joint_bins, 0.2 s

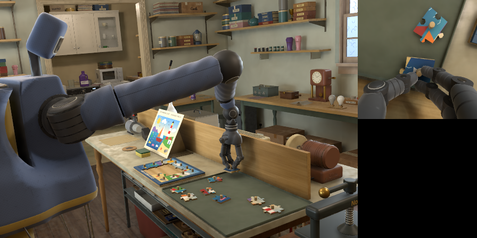R joints 107 26 -122 86 -66 17 58, 876 -177 61, 0 1 -100, -2 100 1, 0, tips 0 -11 176, 15 16 178, -15 6 176. Torso joints 641. Base. Camera -372 -1386 656, 60 78 -20, 78 -62 -8

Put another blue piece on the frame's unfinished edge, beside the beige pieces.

132 128 131 132 123 129 131 0 128 128 128 128 128 128 128 128 128 128 128 128 128
